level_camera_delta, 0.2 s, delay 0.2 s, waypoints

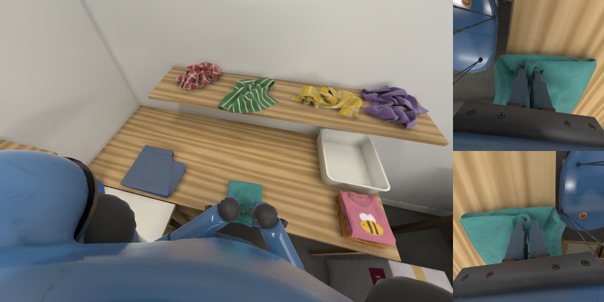R 140 753 173, 5 97 25, -17 26 -95, 11. L 22 753 196, 5 96 26, 18 -27 95, 11. Base. Camera 1576, 0 82 57, 100 0 0

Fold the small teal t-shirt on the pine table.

R500499498488499502540 L500499498488499503544 B500500500
